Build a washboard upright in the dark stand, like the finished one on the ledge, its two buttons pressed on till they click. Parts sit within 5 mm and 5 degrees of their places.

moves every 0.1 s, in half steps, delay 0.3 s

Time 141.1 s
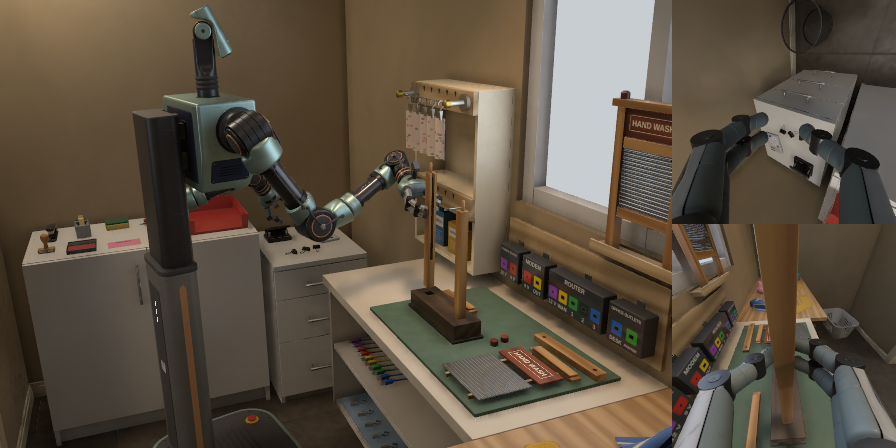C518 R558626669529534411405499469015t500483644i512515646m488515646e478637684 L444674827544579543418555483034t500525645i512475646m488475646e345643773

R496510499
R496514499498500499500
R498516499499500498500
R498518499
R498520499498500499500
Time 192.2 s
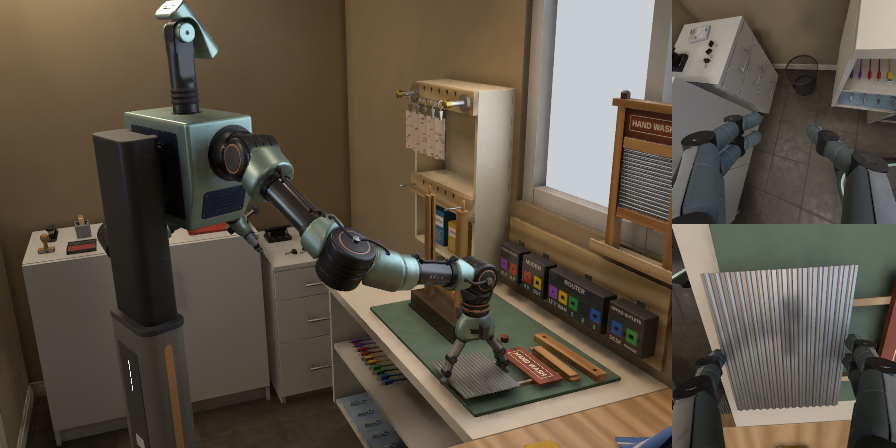C518 R571692568501600501594499533126t500426646i512573646m488573646e501610537 L426674746535579550548531418049t500533645i512467646m488467646e340643675

R497488500
R497480500
R499466499497500500500
R502456496494502497500
R514454485482504492500
R527456476468504483500
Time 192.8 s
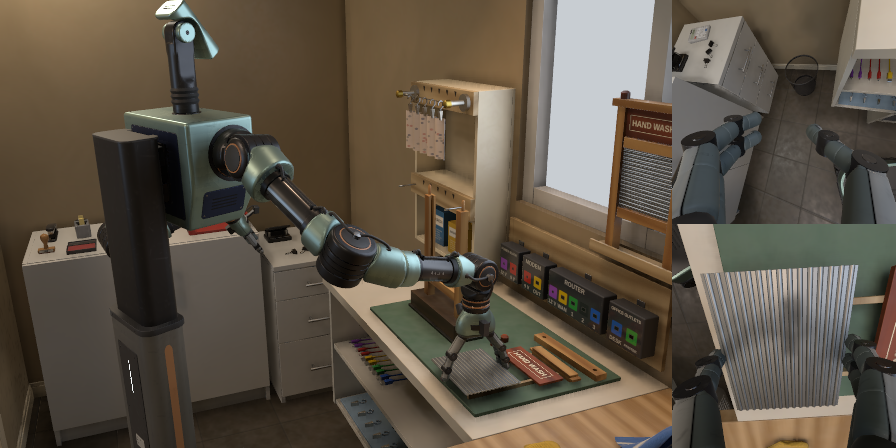C518 R571688568501600500595499533126t500426646i512573646m488573646e502607536 L426674746535579550548531418049t500533645i512467646m488467646e340643675

R549446480459508470500
R567430488455510459500
R575408505460512453500
R572396524470510452500
R567386539480508451500
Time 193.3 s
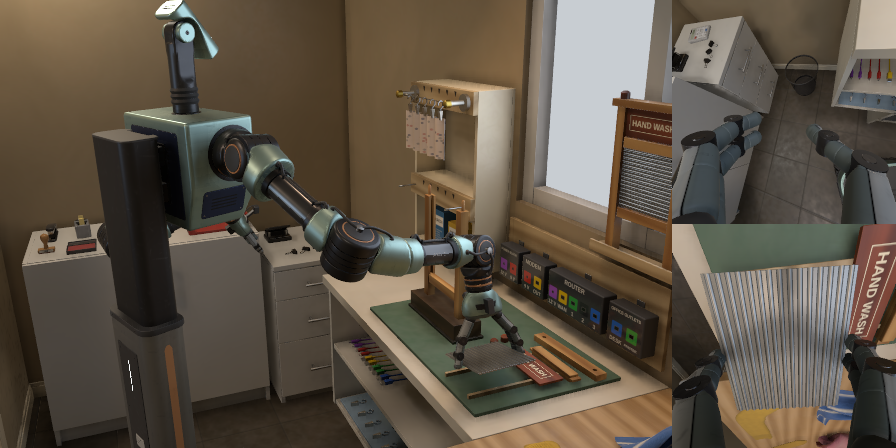C518 R582675563520594472595488529126t500426646i512573646m488573646e504607538 L426674746535579550548531418049t500533645i512467646m488467646e340643675

R558386547488504454500
R550384552494502454500
R542380559498498456500
R532382563501496459500
R525382566504492459500
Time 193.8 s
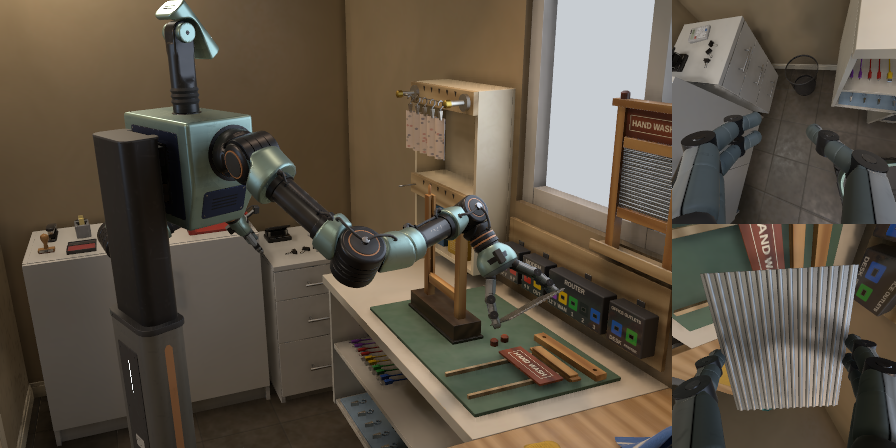C518 R601646572553573456585455527126t500426646i512573646m488573646e508614549 L426674746535579550548531418049t500533645i512467646m488467646e339643675

R518384570505490461500
R510384574508486461500
R500388581510482464500
R493392585510480464500
R480396591512476462500
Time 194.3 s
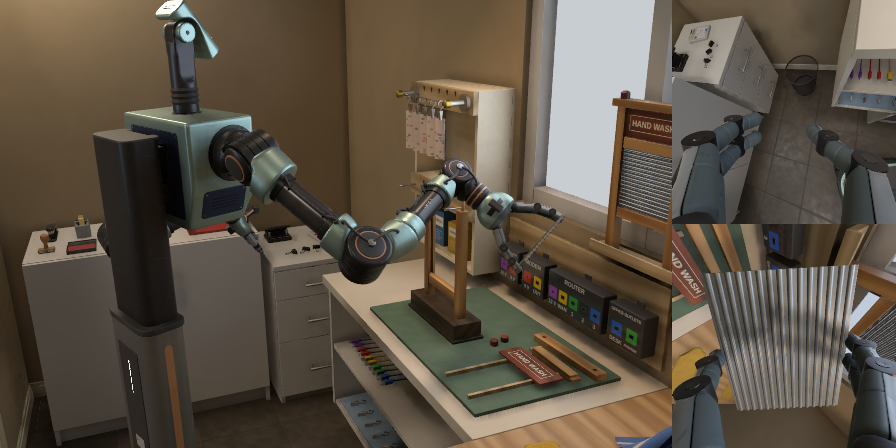C518 R608616590578551463562427530126t500426646i512573646m488573646e511617559 L426674746535579550548531418049t500533645i512467646m488467646e339643675

R468406596513472464500
R454420598514470468500
R444430602517466468500t500531506i500474506m500473506
R428446603519464470500
R413464598520464474500
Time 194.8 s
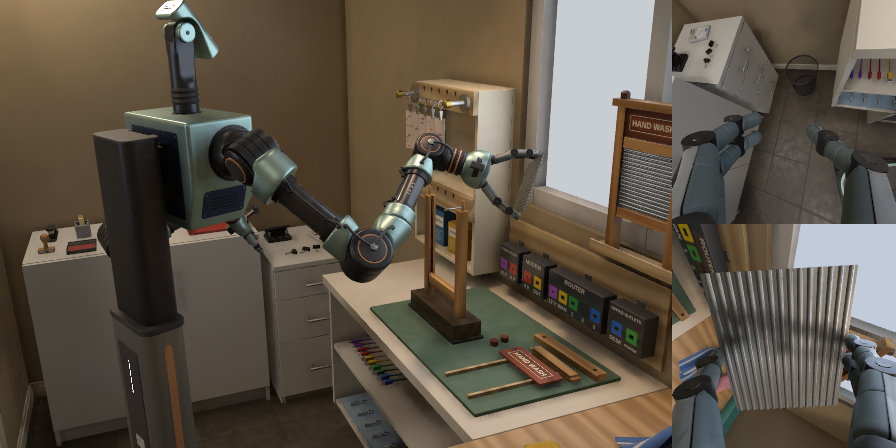C518 R603591615595527487529409530126t500426646i512573646m488573646e511622569 L426674746535579550548531418049t500533645i512467646m488467646e339643675

R401484590525464480500
R393498578526464484500
R392514560527468491500
R400522542526474496500
R427524523521482500500
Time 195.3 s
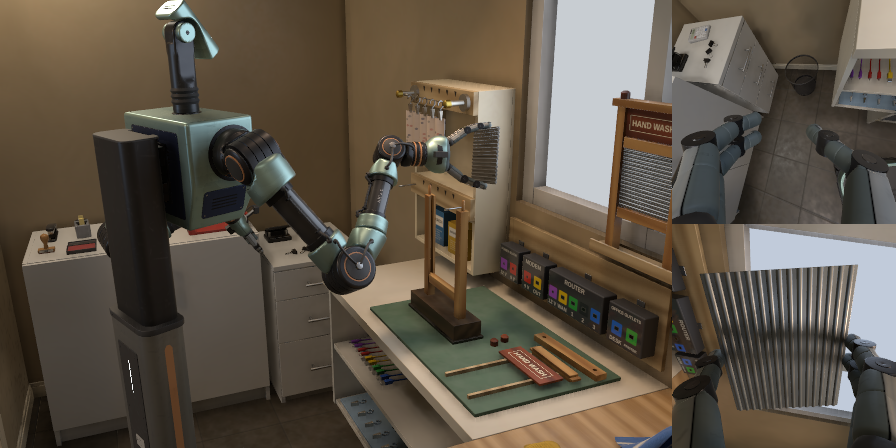C518 R581583640598505521502401515126t500426646i512573647m488573647e498635577 L426674747535579550548531418049t500533645i512467646m488467646e339643675

R453522513514488501500
R477518504
R493514501503498500500
R499508499
R499504499
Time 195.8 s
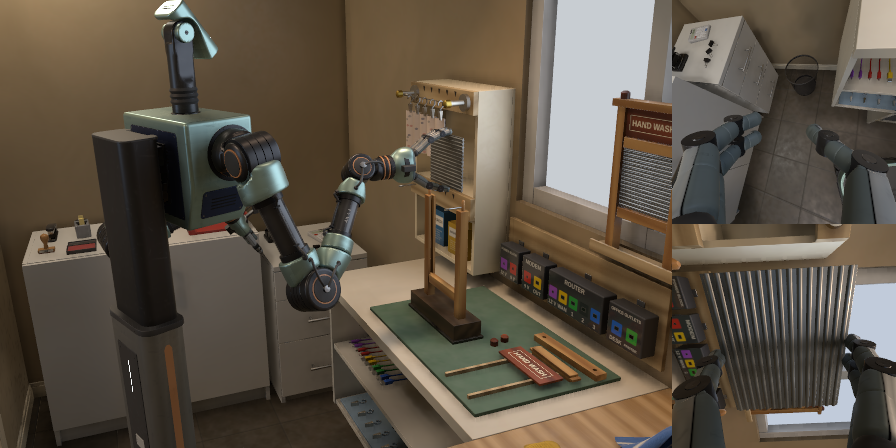C518 R564588647594499535499400500126t500426646i512573647m488573647e481644577 L426674747535579550548531418049t500533645i512467646m488467646e339643675

hold
hold
hold
hold
hold
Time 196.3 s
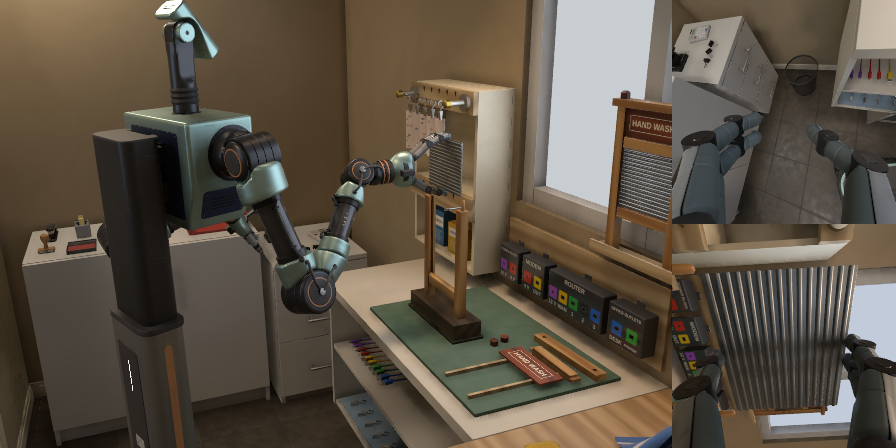C518 R564590647594499535499400499126t500426646i512573647m488573647e479644576 L426674747535579550548531418049t500533645i512467646m488467646e339643675

R499498496
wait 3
R499498499
R499500499
R500504497
R502508496501500501500
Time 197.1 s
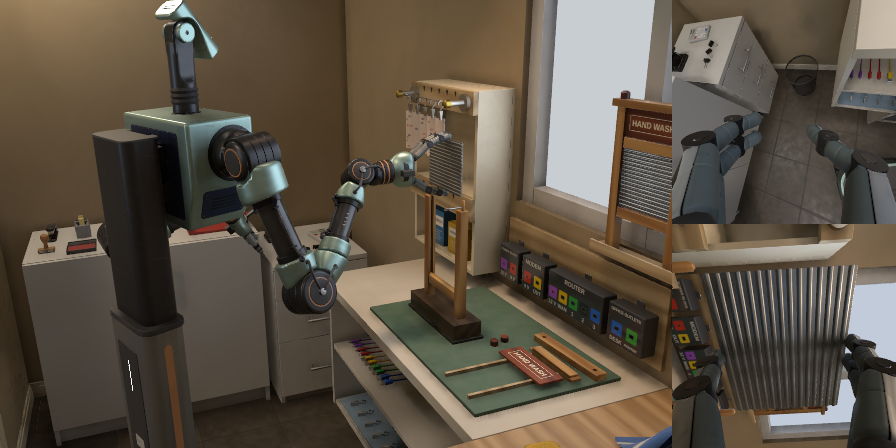C518 R564590647594499535499400499126t500426646i512573647m488573647e480644575 L426674747535579550548531418049t500533645i512467646m488467646e339643675

R499518496503500503500
R499526496504500502500
R497528497504500502500
R499522499
R499514496503500500500
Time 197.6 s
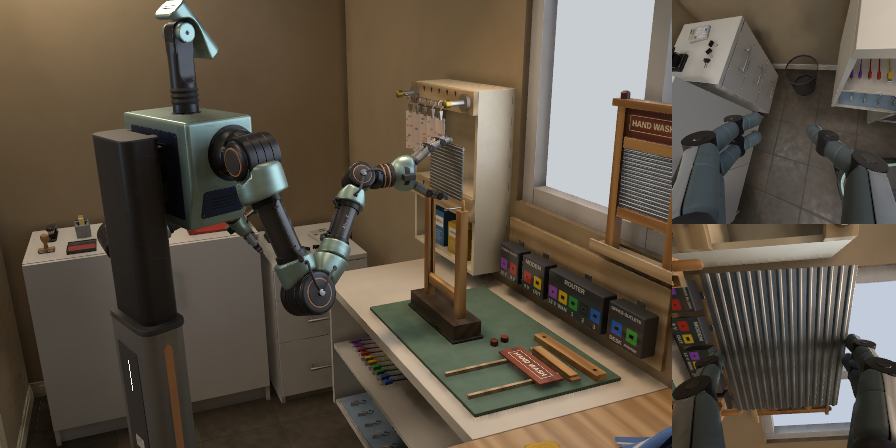C518 R565594646594499535500400497126t500426646i512573647m488573647e478644573 L426674747535579550548531418049t500533645i512467646m488467646e339643675

R500508494
R500504494499500499500
R499504496496500498500
R497508500496500498500
R497512503496500498500
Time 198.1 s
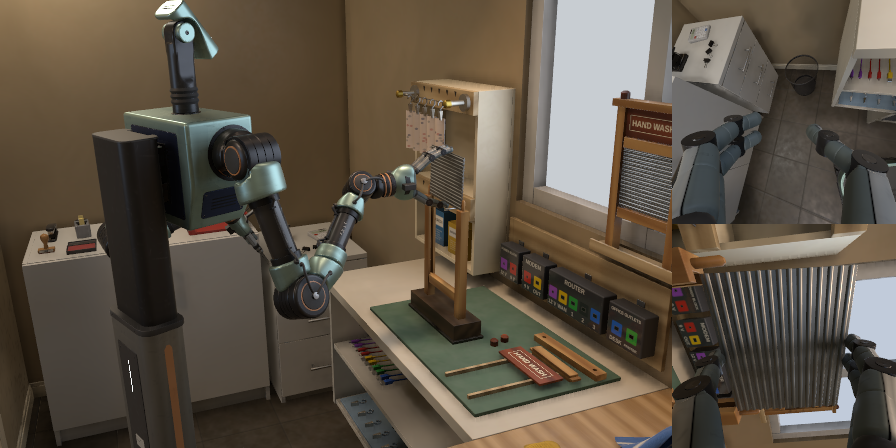C518 R565598646594499535500400496126t500426646i512573647m488573647e476644570 L426674747535579550548531418049t500533645i512467646m488467646e339643675

R496514504496500498500
R496510504
R496506501
hold
hold
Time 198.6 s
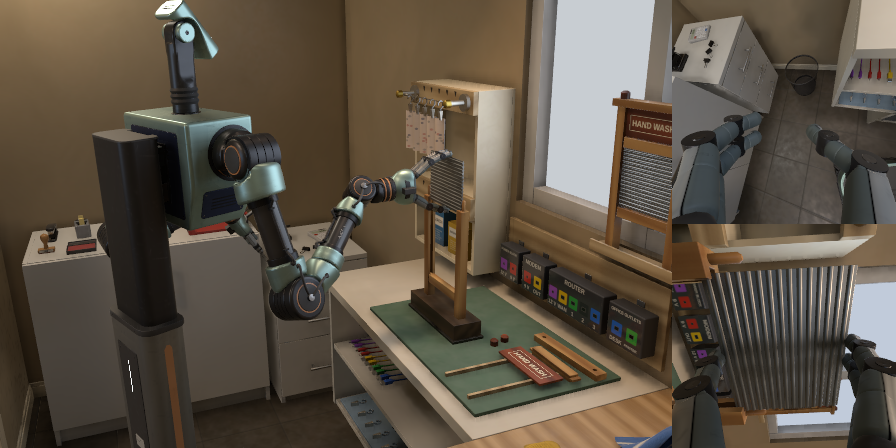C518 R565601647594499535499400500126t500426646i512573647m488573647e473645571 L426674747535579550548531418049t500533645i512467646m488467646e339643675

R499496499
R499498499
R499508499
R497524497
R496550498
R497574500
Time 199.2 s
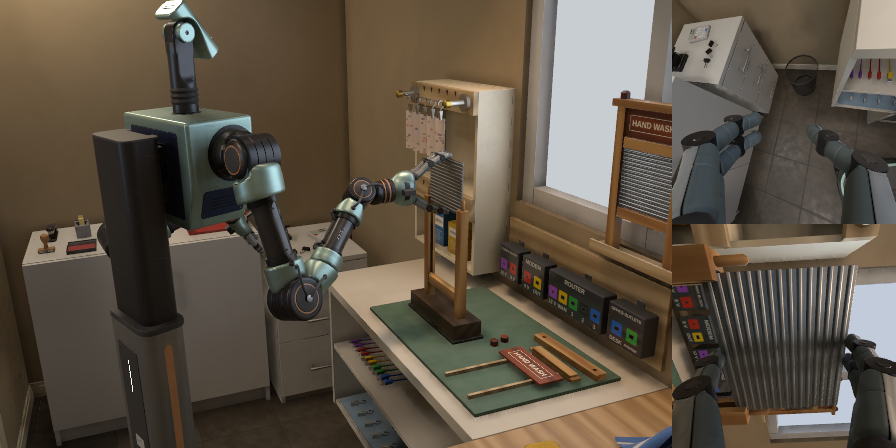C518 R565603647594499535499400500126t500426646i512573647m488573647e472646571 L426674747535579550548531418049t500533645i512467646m488467646e339643675

R499590499
R499590499
R499594499
R499596499
R499592499
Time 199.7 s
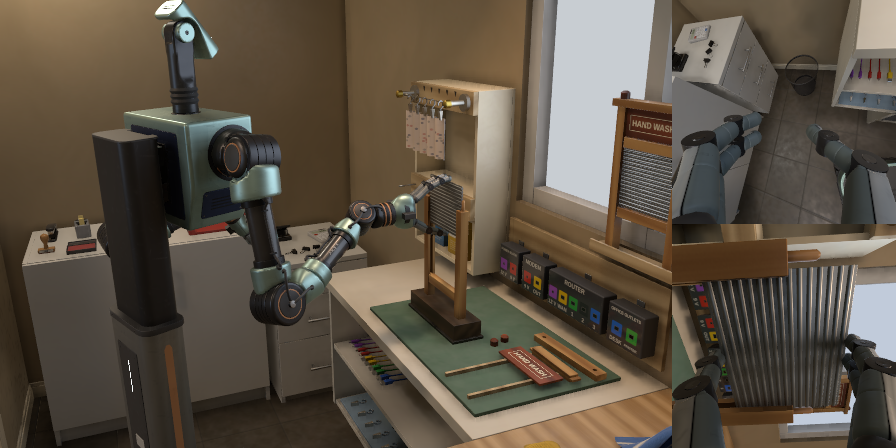C518 R565621647594499535499400500126t500426646i512573647m488573647e461647569 L426674747535579550548531418049t500533645i512467646m488467646e339643675

R499582499
R497568497
R497550497
R499530499t500530506i500473506m500472506
R499516499
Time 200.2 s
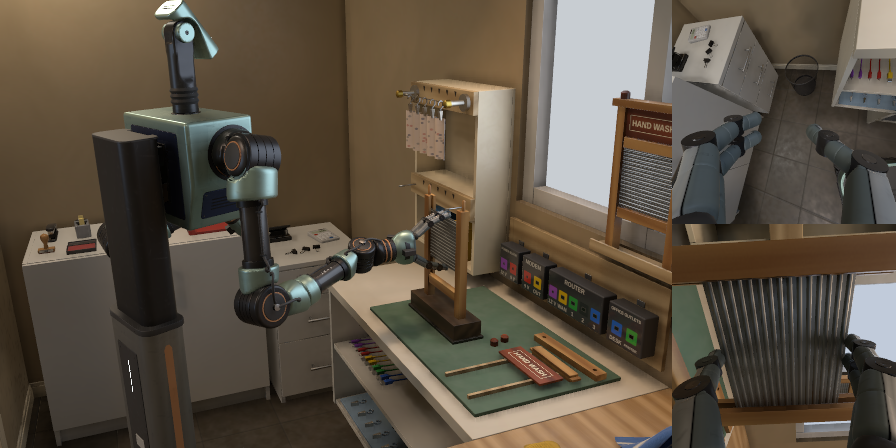C518 R565644647593499535499400500126t500426646i512573647m488573647e453648570 L426674747535579550548531418049t500533645i512467646m488467646e340643675

hold
hold
hold
Rt500515505i500488504m500487504
Rt500501500i500500501m500500501
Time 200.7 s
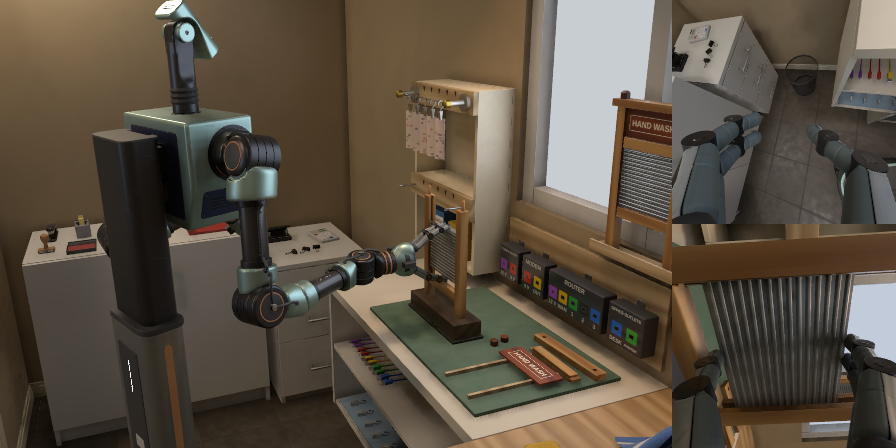C518 R565649647593499535499400500126t500424645i512573647m488573647e453648571 L426674747535579550548531418049t500533645i512467646m488467646e340643675

Rt500499500i500502500m500502500
Rt500498499i500503499m500503499
Rt500497499i500503498m500503498
Rt500497499i500503498m500503498
Rt500498498i500503498m500503498
Rt500498499
R499500499
Rt500498499
hold
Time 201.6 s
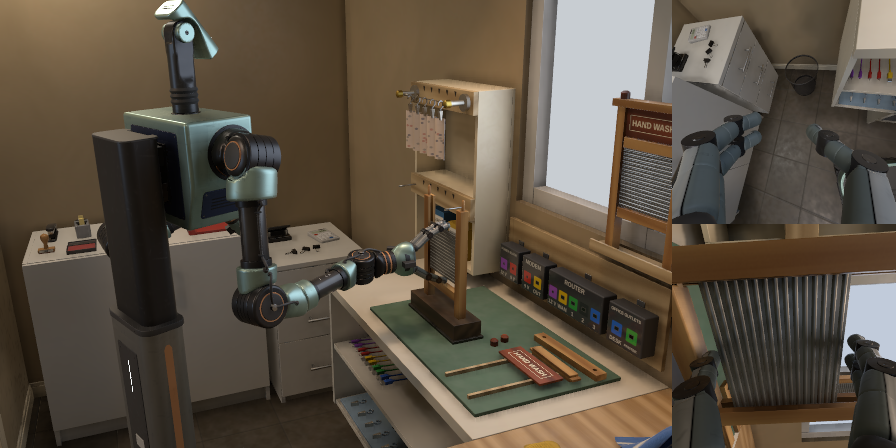C518 R565649647593499536499400500126t500421643i512577645m488577645e453648571 L426674747535579550548531418049t500533645i512467646m488467646e340643675

hold
R497500497t500497498
R494500497
R492500497
R488500495t500496498
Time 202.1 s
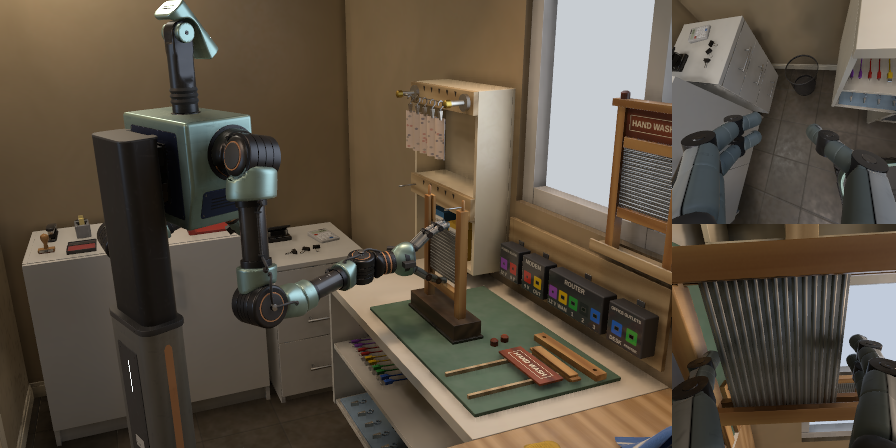C518 R565649647593499536499400500126t500421643i512578644m488578644e453648571 L426674747535579550548531418049t500533645i512467646m488467646e340643675

R483498493
R478498490t500495498
R468500486
R453500478t500497499
R444496462493504498500t500512504i500492502m500493502
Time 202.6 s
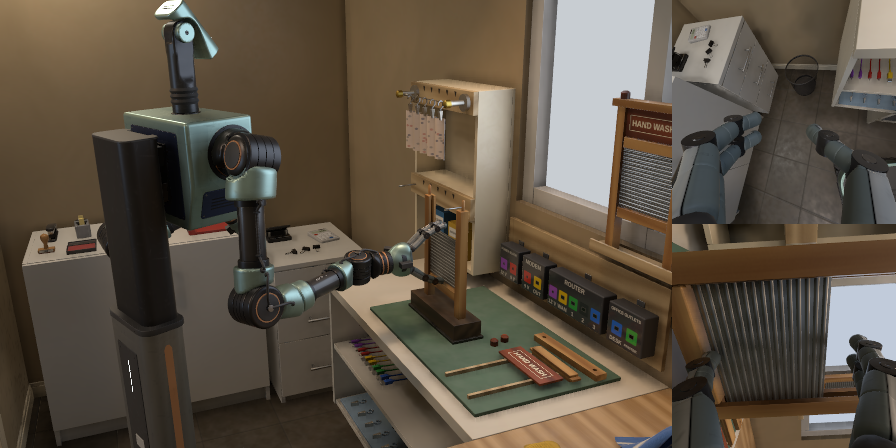C518 R561649646593499535499400500126t500420642i512578644m488578644e450648569 L426674747535579550548531418049t500533645i512467646m488467646e340643675

R442494439482510498500t500518504i500489502m500489502
R450490415468516497500t500515504
R457488390456524496500t500506501i500488501m500487501
R465484378449528497500i500487500m500487500
R468480378448532502500t500505500i500488500m500488500
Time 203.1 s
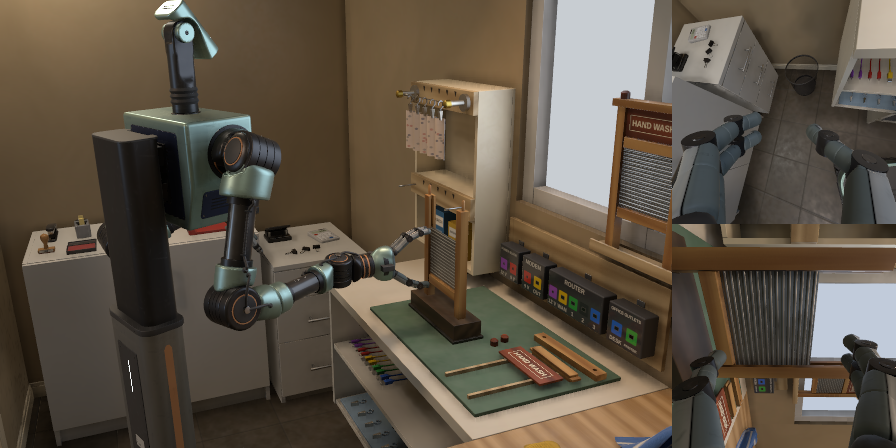C518 R549649633596502530499401512120t500432645i512568646m488568646e437643559 L426674747535579550548531418049t500533645i512467646m488467646e340643675

R470480392450530505500t500508500i500488500m500488500
R475482412457526503500t500509500i500495500m500494500
R482486438469520501500t500509500i500495500m500494500
R489490458480514502500t500509500i500496500
R494494478490508501500t500509500m500497500
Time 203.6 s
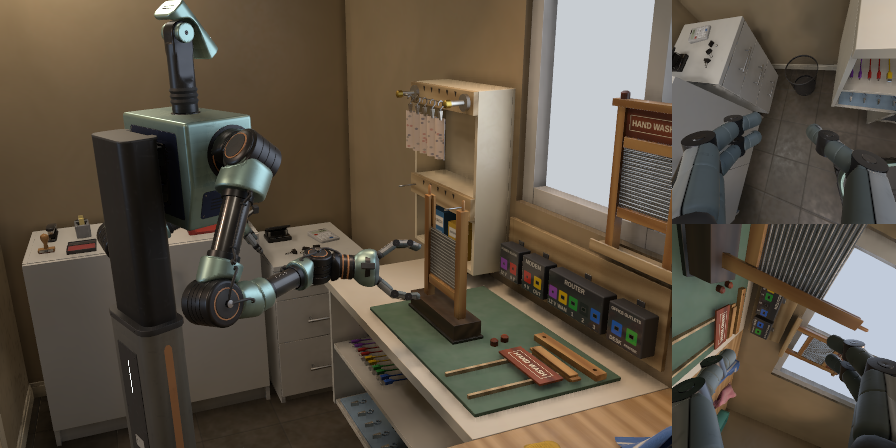C518 R540645604599511503508415552095t500440646i512552647m488552646e434632540 L426674746535579550548531418049t500533645i512467646m488467646e340643675

Rt500503500i500494500m500494500
Ri500499500m500499500
Rt500502500
Rt500509500i500494500m500494500
Rt500503499i500501500m500501500
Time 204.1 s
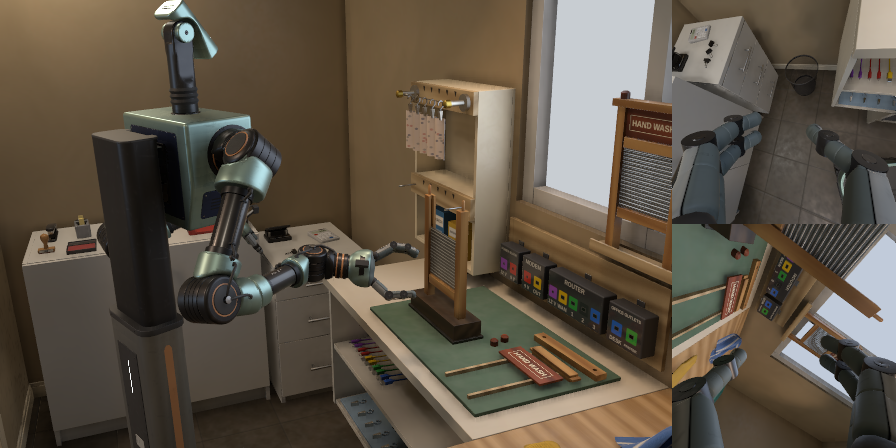C518 R539643598599512496512421559081t500448646i512547646m488546646e433630538 L426674746535579550548531418049t500533645i512467646m488467646e340643675

hold
R501500499t500497500
hold
hold
hold
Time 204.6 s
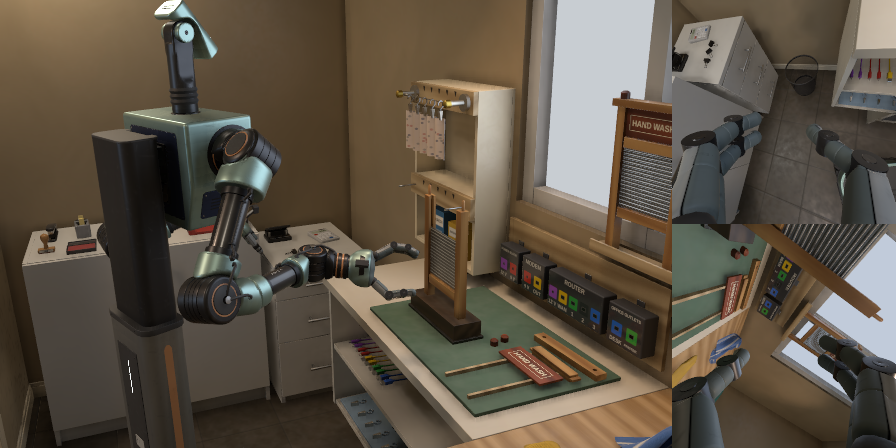C518 R539643598599512496512420559078t500452645i512547647m488547646e434630538 L426674746535579550548531418049t500533645i512467646m488467646e340643675

B501497500
B506486499
B512472497
B517458495
B521449494
B523445494
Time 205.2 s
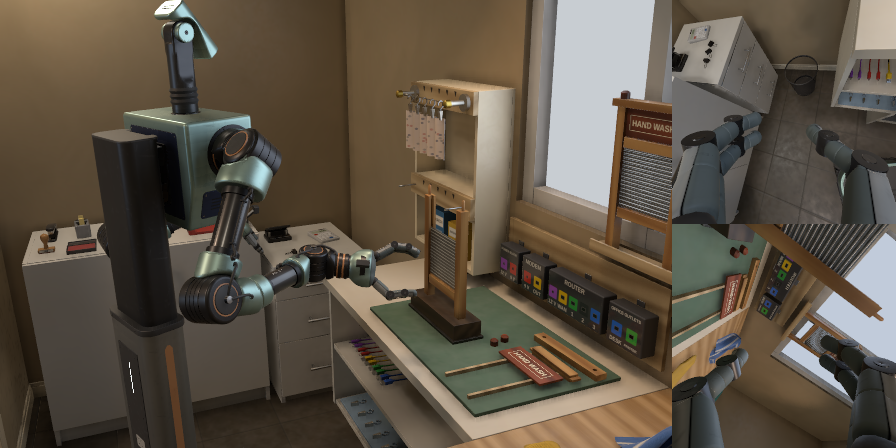C518 R541642597599511495512420559080t500451646i512548646m488547646e439630535 L428674745535579550548530418049t500533645i512467646m488467646e345643673

B523446494
B519452495
B514464496
B509478498
hold
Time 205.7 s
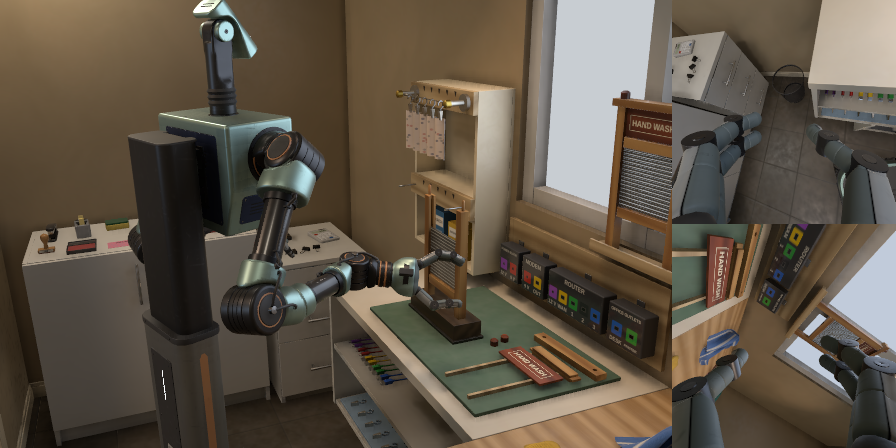C518 R569644581599512493514420559080t500451646i512548646m488547646e463630522 L458673731536579550546531417049t500533645i512467646m488467646e372643662

hold
hold
hold
hold
hold
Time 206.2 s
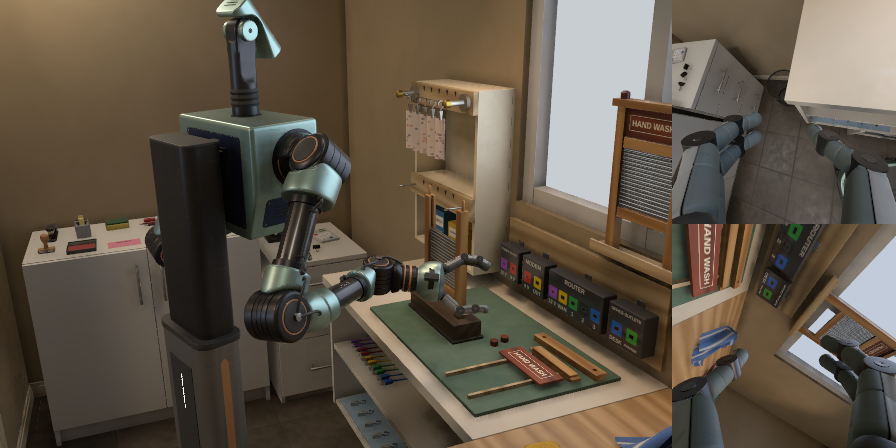C518 R575643577599512493514420559080t500451646i512548646m488547646e468630519 L466674728536579549546531417049t500533645i512467646m488467646e377642660

hold
hold
hold
R507508502501502507500
R523522501504504518500
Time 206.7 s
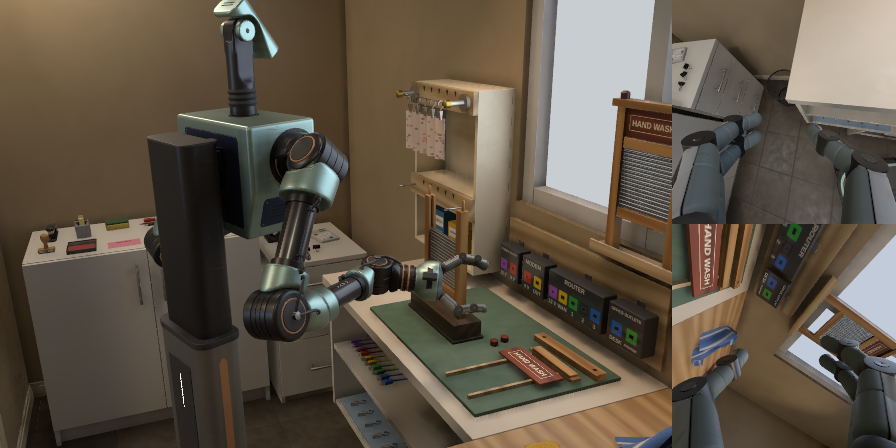C518 R575644576599512493514420559080t500451646i512548646m488547646e468630519 L466674728536579549546531417049t500533645i512467646m488467646e378643659

R542542507506506533500
R556558513509508547500
R563568520510510557500
R560570523510510562500
R555564522508510567500
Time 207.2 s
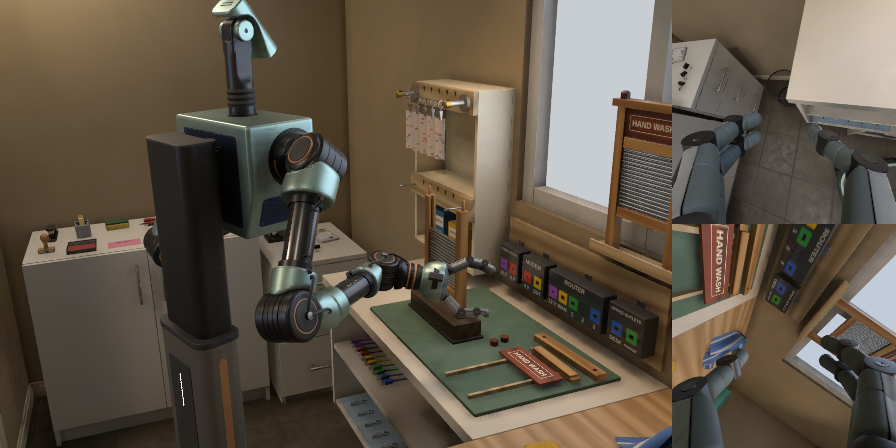C518 R581650578595528490529422555080t500451646i512548646m488548646e483633518 L466674728536579549546531417049t500533645i512467646m488467646e378643659

R551554518508510567500
R545544512507510565500
R539536507510510565500
R537528501513510565500
R534522495514510564500
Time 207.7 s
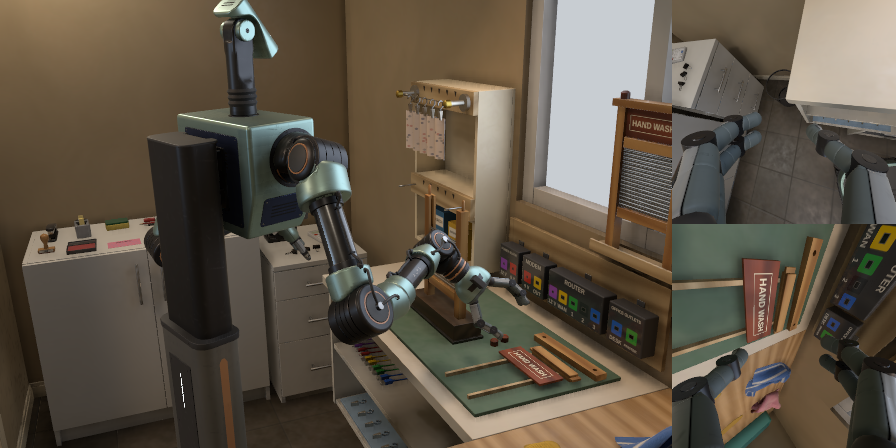C518 R596668582565575486571446546080t500451646i512548646m488548646e516632526 L466674728536579549546531417049t500533645i512467646m488467646e378643659

R526518492517508558500
R519516491520508550500
R510518490516506534500
R504520493511502523500
R499520496
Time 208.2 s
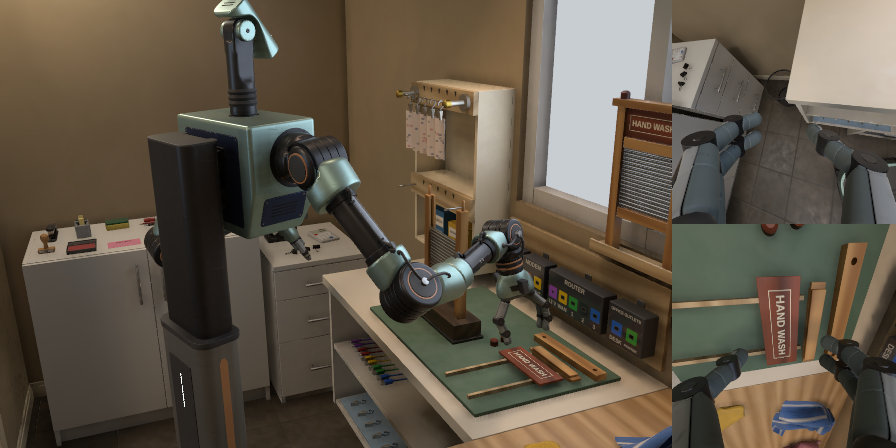C518 R604675582514599493593489535080t500451646i512548646m488548646e536625535 L466674728536579549546531417049t500533645i512467646m488467646e378643659

R497516500
R497514500
R497508500
hold
hold
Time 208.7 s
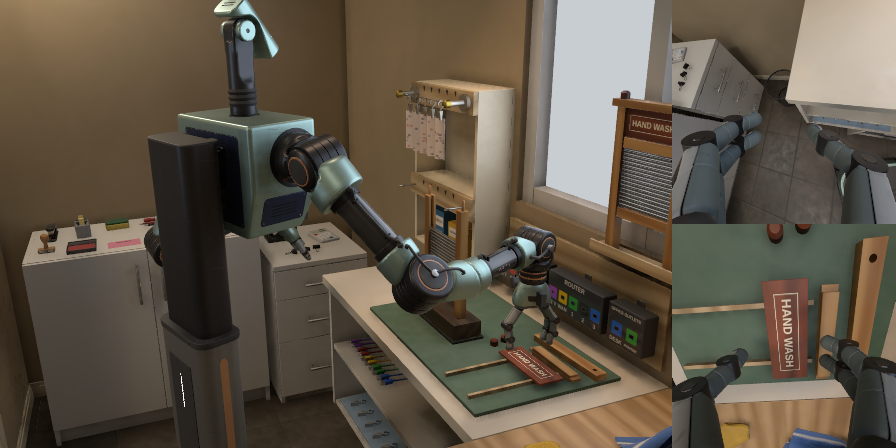C518 R605680581500600500594500533080t500451646i512548646m488548646e538625538 L466674728536579549546531417049t500533645i512467646m488467646e378643659

hold
hold
hold
R497496500
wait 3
R496506498
R496514498
R496526498
